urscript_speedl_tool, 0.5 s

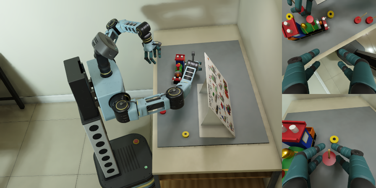R 177 1354 1493, 12 66 74, 99 0 -16, 13, tips 19 -16 129, 19 13 127, -19 25 131, -19 -24 131. L -69 1245 1474, 22 97 -14, -53 0 -85, 46, tips 19 31 131, 19 -31 131, -19 -32 131, -19 32 131. Base. Camera 2213, -9 72 68, 99 13 0

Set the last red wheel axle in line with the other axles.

speedl(in_tool([-0.069, -0.082, -0.180, -0.62, 0.06, 0.55]), a=5) # right
rq_move(226) # right
set_thumb([0.000, 0.000, 0.000]) # right
set_index([0.000, 0.000, 0.000]) # right
set_middle([0.000, 0.000, 0.000]) # right
set_ring([0.000, 0.000, 0.000]) # right
speedl(in_tool([0.000, 0.001, 0.000, 0.00, 0.00, 0.00]), a=5) # left
rq_move(148) # left
set_thumb([0.000, 0.000, 0.000]) # left
set_index([0.000, 0.000, 0.000]) # left
set_middle([0.000, 0.000, 0.000]) # left
set_ring([0.000, 0.000, 0.000]) # left
set_base([0.000, 0.000, 0.000])
